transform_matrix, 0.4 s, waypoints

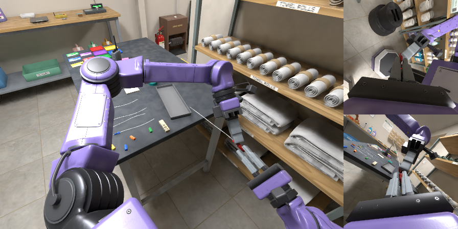R 463 137 135, 25 96 13, 61 -26 75, 11. L 475 174 155, -21 -67 -71, -59 -49 64, 8. Camera 105 62 557, 49 55 -68, 75 -66 0
right matrix: -0.750 0.613 0.251 0.463 0.111 -0.258 0.960 0.137 0.653 0.747 0.126 0.135; gripper: 0.011
left matrix: 0.783 -0.585 -0.210 0.475 -0.549 -0.494 -0.674 0.174 0.291 0.643 -0.708 0.155; gripper: 0.008

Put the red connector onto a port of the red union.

right matrix: -0.555 0.824 0.110 0.466 0.058 -0.093 0.994 0.137 0.830 0.558 0.004 0.138; gripper: 0.005
left matrix: 0.522 -0.851 -0.059 0.472 -0.712 -0.397 -0.579 0.171 0.469 0.344 -0.813 0.157; gripper: 0.007
